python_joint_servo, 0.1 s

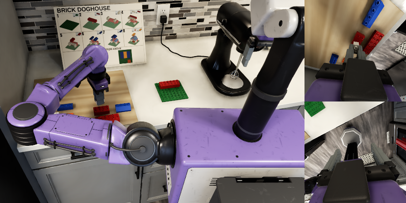R joints 170 35 48 110 4 -110 86, 361 -149 326, 0 0 -100, 0 -100 0, 94. L joints 141 85 40 114 -51 -110 2, 424 408 75, -1 1 -100, -87 -49 0, 14. Torso joints 765. Base. Camera -325 270 795, 72 -7 -69, -4 -100 7
right.servo_j([2.959, 0.618, 0.838, 1.923, 0.077, -1.920, 1.497])
right.gripper.move(0.094)
left.servo_j([2.463, 1.487, 0.698, 1.996, -0.893, -1.912, 0.034])
left.gripper.move(0.014)
torso.move(0.765)
base.move(0.000, 0.000, 0.000)

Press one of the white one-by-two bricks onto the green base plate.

right.servo_j([2.959, 0.618, 0.838, 1.922, 0.078, -1.922, 1.497])
left.servo_j([2.383, 1.231, 0.714, 1.977, -0.854, -1.696, 0.301])
left.gripper.move(0.000)
